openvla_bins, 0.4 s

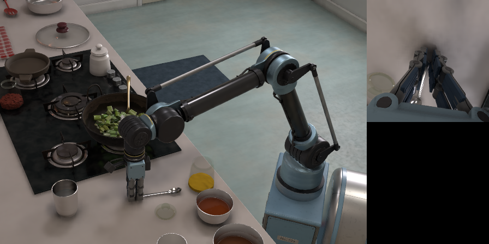R -156 231 1711, -5 80 60, -24 -59 77, 12. Camera 2144, 5 -80 -60

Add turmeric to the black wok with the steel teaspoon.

130 101 109 128 128 128 0
